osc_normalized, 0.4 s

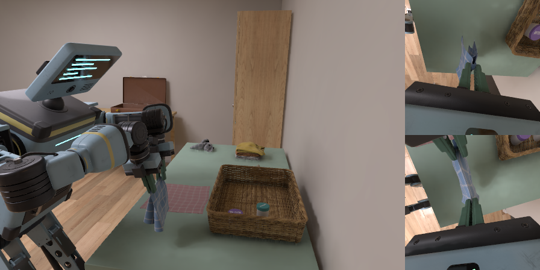R 496 -86 211, 18 25 -95, 98 -3 18, 3. L 495 14 212, 18 -18 -97, 98 0 19, 9. Base. Camera 816 -916 622, -18 95 -25, 98 19 1

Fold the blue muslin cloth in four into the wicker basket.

[0.051, 0.091, 0.274, 0.000, -0.106, -0.011, 1.00, 0.056, 0.087, 0.276, -0.007, -0.102, 0.013, 0.91, 0.000, 0.000, 0.000]
